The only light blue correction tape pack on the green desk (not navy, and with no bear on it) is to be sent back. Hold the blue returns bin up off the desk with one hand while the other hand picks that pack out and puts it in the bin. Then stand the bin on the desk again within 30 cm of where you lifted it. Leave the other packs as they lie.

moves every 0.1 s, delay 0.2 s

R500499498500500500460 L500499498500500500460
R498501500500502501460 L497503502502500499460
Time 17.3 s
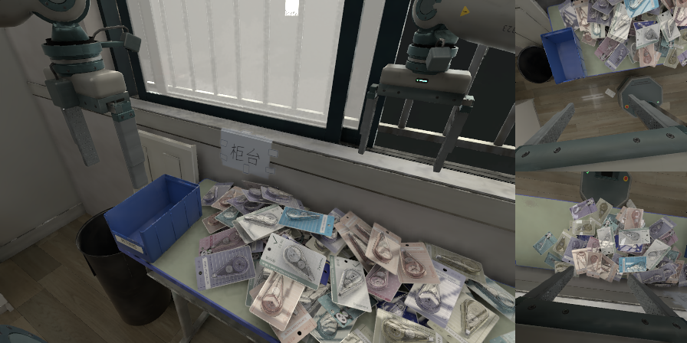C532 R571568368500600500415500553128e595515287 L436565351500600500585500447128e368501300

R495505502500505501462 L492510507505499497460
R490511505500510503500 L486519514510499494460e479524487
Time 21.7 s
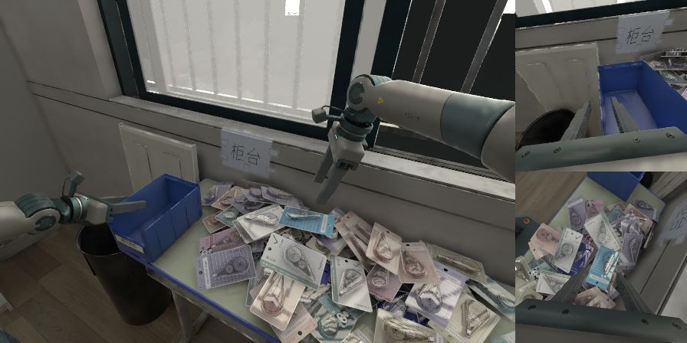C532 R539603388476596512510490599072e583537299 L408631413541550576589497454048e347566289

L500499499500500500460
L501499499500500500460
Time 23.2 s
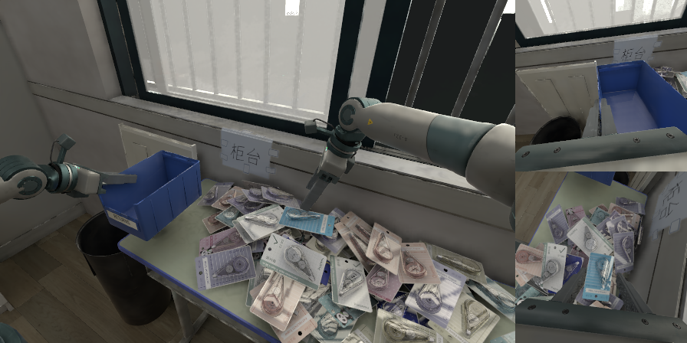C532 R533614394471594520537492593072e582544301 L414603409544551574587498450003e345559283

L564491454501525498500
L565494453501525499500e503511510
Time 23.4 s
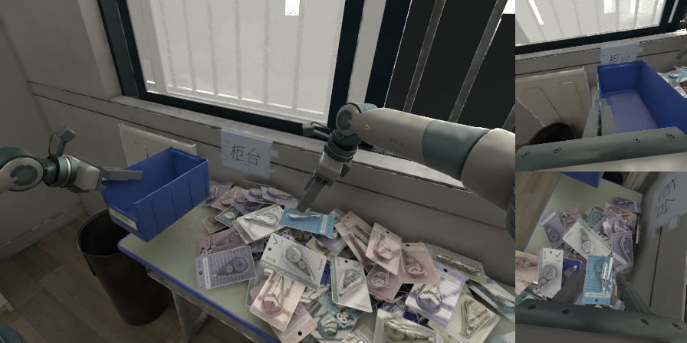C532 R532615395470593521540492591072e582545301 L423599402553551568580498440003e345559282

L565495452500525498500
L564495452500525498500
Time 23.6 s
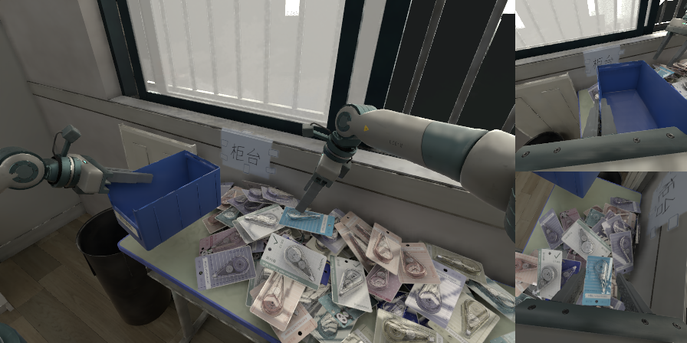C532 R532615395470593521540492591072e582545301 L433598395562551560571498429003e345560283

L564495451500525498500
L564495451500526499500
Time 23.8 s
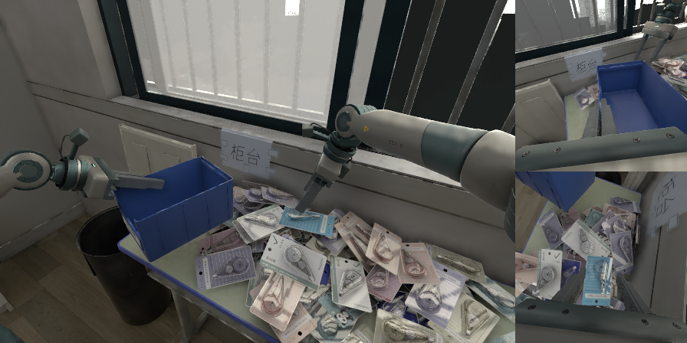C532 R532616395470593521540492591072e582545301 L443598388569551551560498420003e346562285

L563495451500525499500
L562495451499525499500e511505536
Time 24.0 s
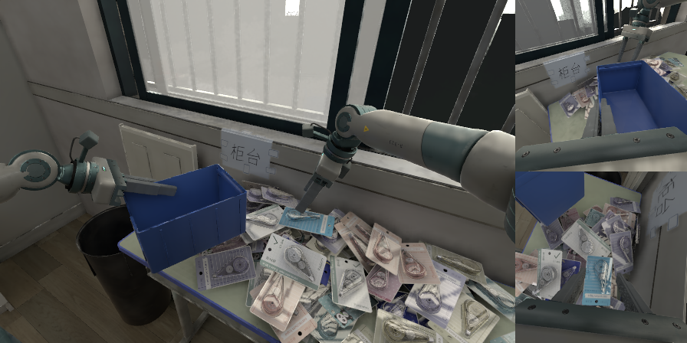C532 R532616395470593521540492591072e582545301 L453598380576550541548498413003e347563289

L561496451499525499500
L558495453499524499500
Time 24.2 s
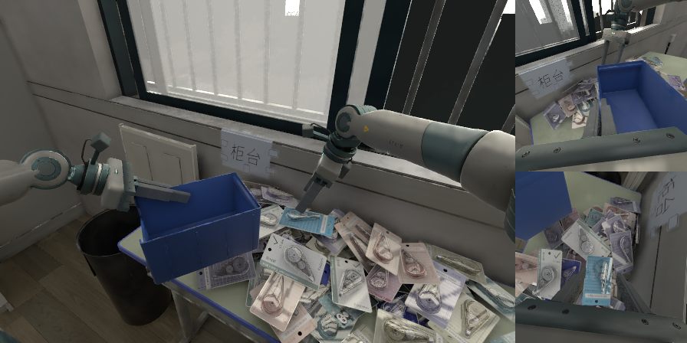C532 R532616395470593521540492591072e582545301 L463597372581551530535498406003e348563294

L548495461499520499500
L536496470499515499500
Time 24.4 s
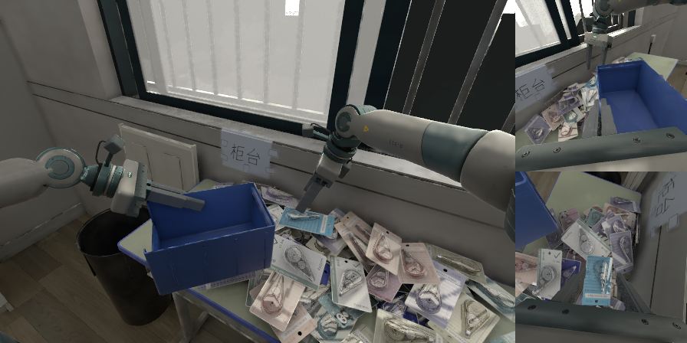C532 R532615395470593521540492591072e582545301 L473597365584551518522498402003e351563301

L521497481
hold
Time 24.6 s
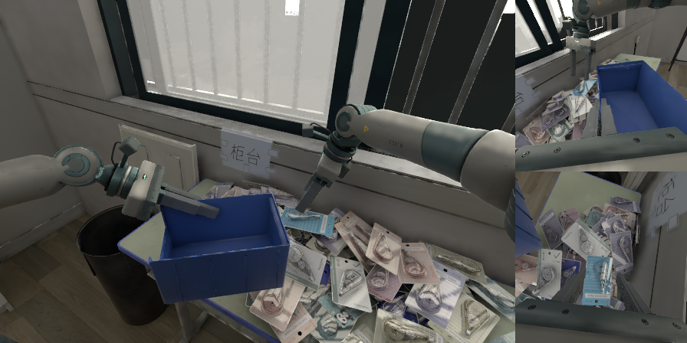C532 R532615395470593521540492591072e582545301 L481596359586551508511498401003e353562306

hold
L501497498499501499500
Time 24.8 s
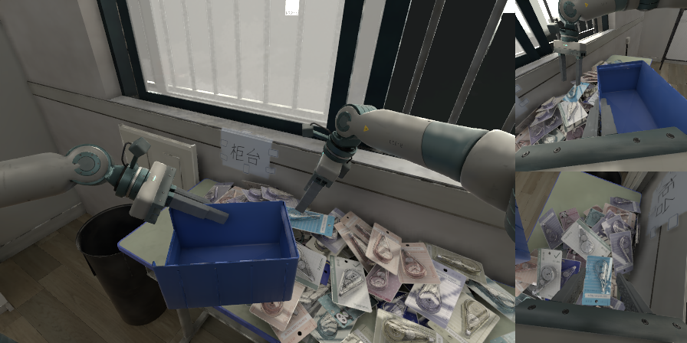C532 R531615395470593521540492591072e582545301 L484596356586551504506498400003e354562308

R500499498
hold
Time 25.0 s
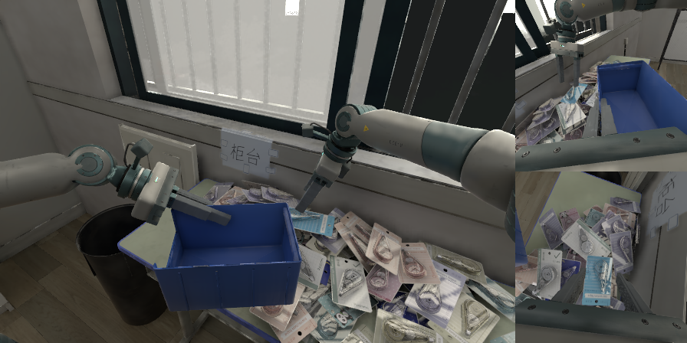C532 R531615395470593521540492591072e582545301 L484596355586550504506498400003e354562308

L500498498499500499500
L500498498
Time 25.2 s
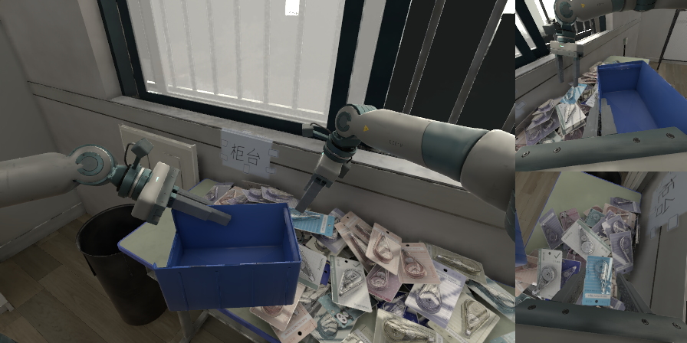C532 R531615395470593521540492591072e582545301 L485596355586550503505498400003e354562309

hold
hold
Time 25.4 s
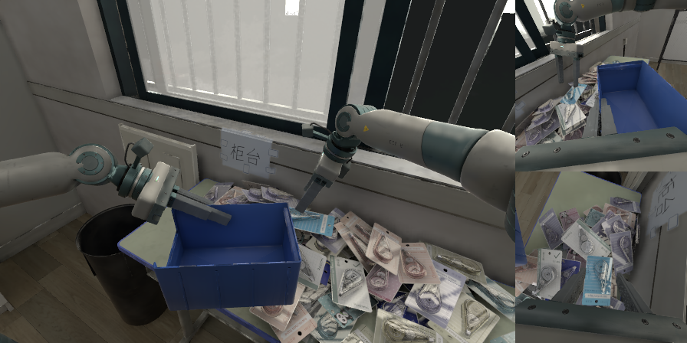C532 R531615395470593521540492591072e582545301 L485596355586550503505498400003e354562308

R497508500500500501496
R494518503
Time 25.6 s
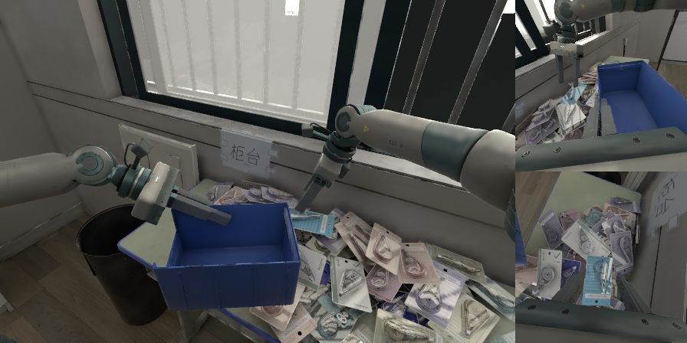C532 R531615395470593521540492591072e582545301 L485596355587550503505498400003e354562308

R490531505
R489537507
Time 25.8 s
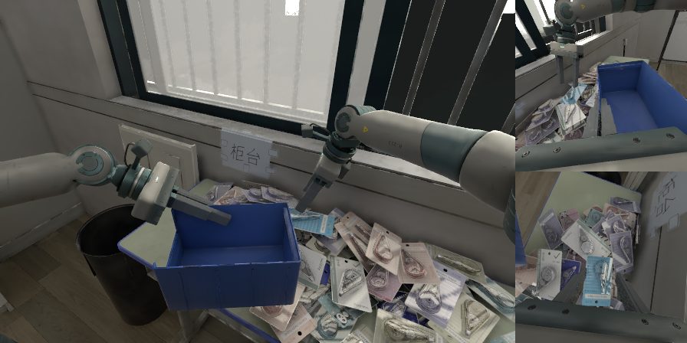C532 R531618396470593521540492591068e581547301 L485596356587550503505498400003e354562308

R489534506501500500500 L500498498498500499500
R491526504
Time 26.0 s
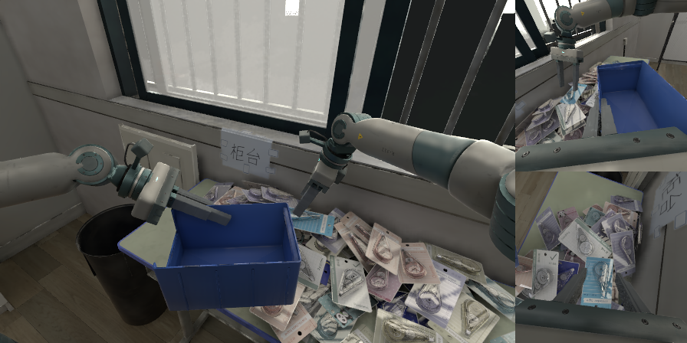C532 R529623397469593521540492591068e578551303 L484596356587550503505498400003e354562308

R495515502
L501497498
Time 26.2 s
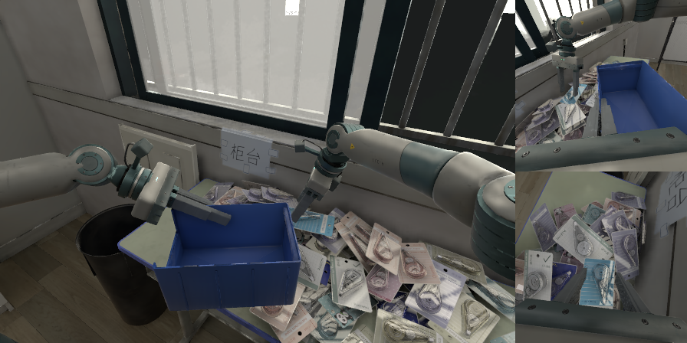C532 R527629398469593521540492591068e575555303 L484596355587550503505497400003e354562308

hold
R500499498500500500471
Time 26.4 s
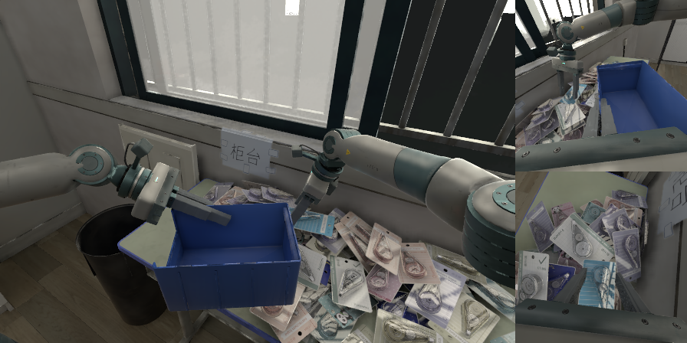C532 R527631399469593522540492591068e574556304 L484596355587550503505497400003e354562308

hold
hold
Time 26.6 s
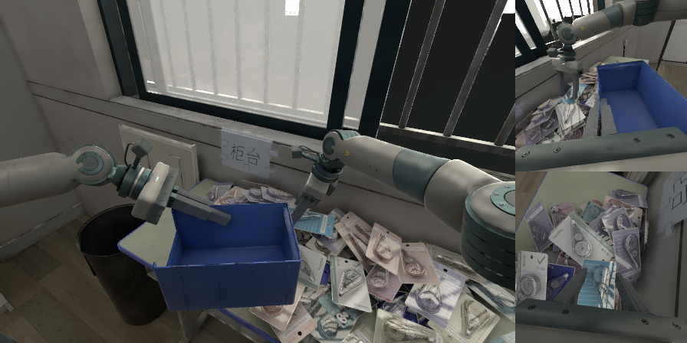C532 R527631399470593522540492591067e574556304 L485596356587550503505497400003e354562308

hold
hold
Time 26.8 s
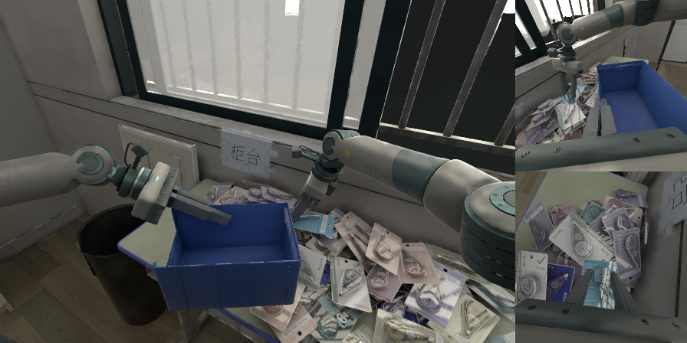C532 R527631399470593521540492591045e574556304 L485596356587550503505497400003e354562308

hold
hold
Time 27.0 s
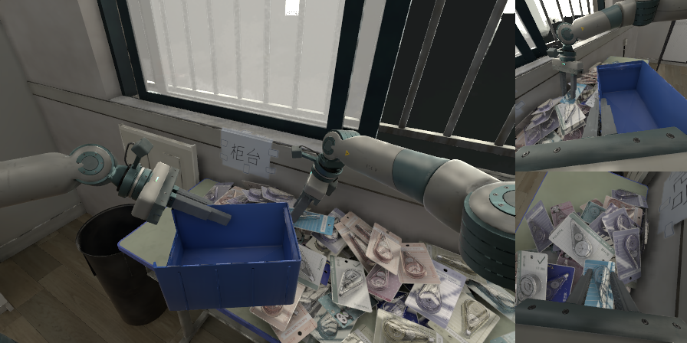C532 R527631399470593521540492591042e574556304 L485596356587550503505497400003e354562308

R499490498
R498479498
R496464497
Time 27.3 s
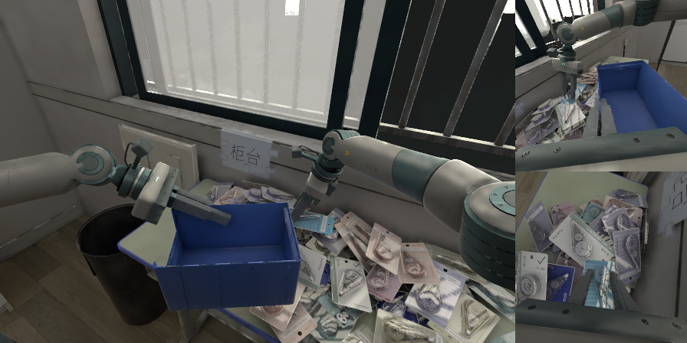C532 R527631399470593521540492591041e574556304 L485596356587550503505497400003e354562308

R496455495e497471498
R497456494e498473498
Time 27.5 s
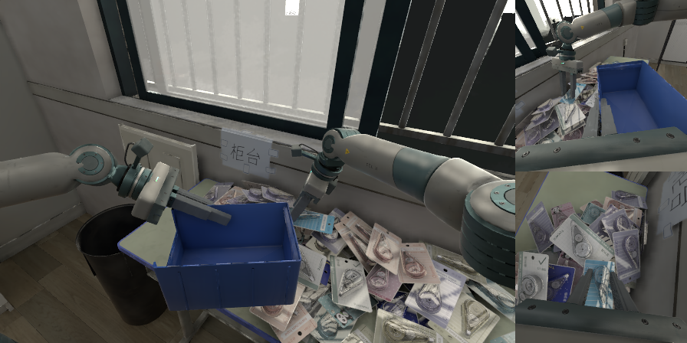C532 R526628399469593521540492591041e574553303 L485596355587550503505497400003e354562308

R498464494
R499478495
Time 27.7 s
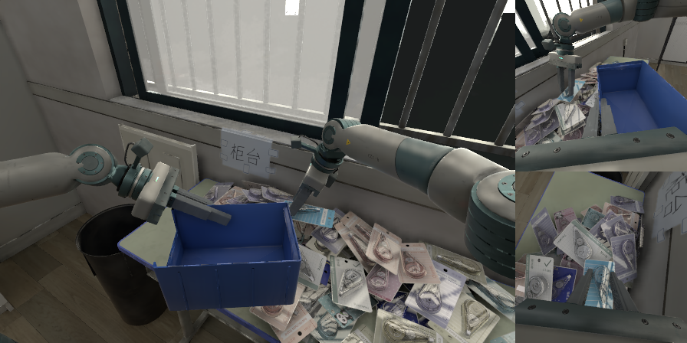C532 R525620398470593522540492591041e574548303 L485596355587550503505497400003e354562308

hold
hold
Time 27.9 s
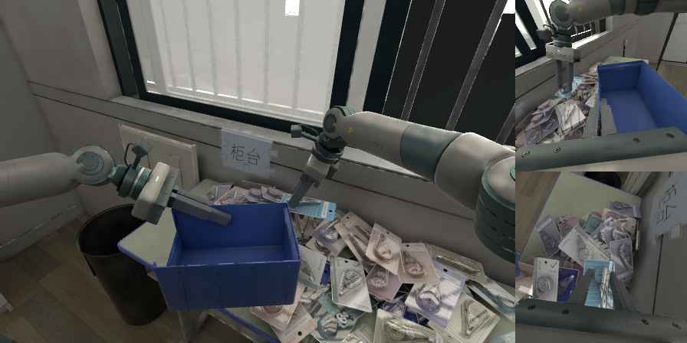C532 R525615398470593522540492591041e575545303 L485596356587550503505497400003e354562309

hold
hold
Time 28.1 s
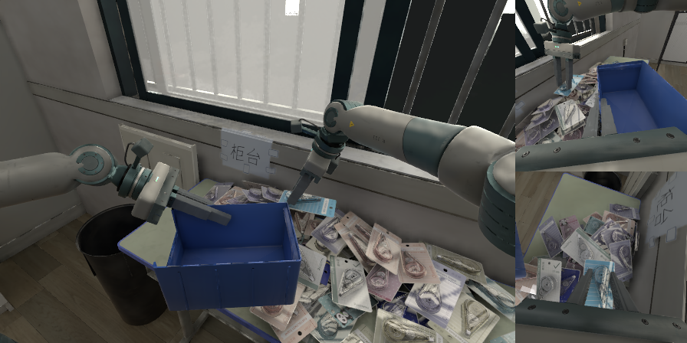C532 R525613398470593521540492591041e575545303 L485596356587550503505497400003e354562309

R498488493500499499500
R494477488500497499500
R488460481499495498500
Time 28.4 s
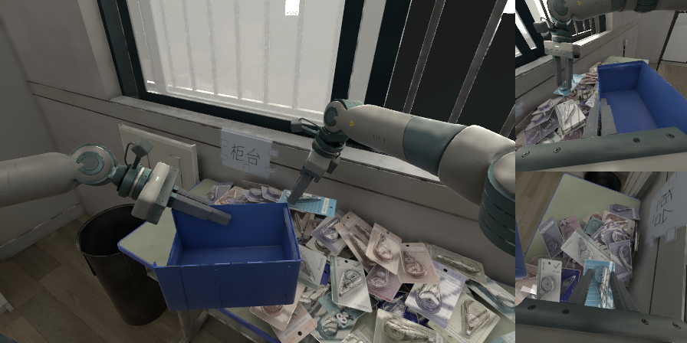C532 R525613397470593521540492591041e575544302 L485596356587550503505497400003e354562308

R484448475498493497500
R481440471497491496500
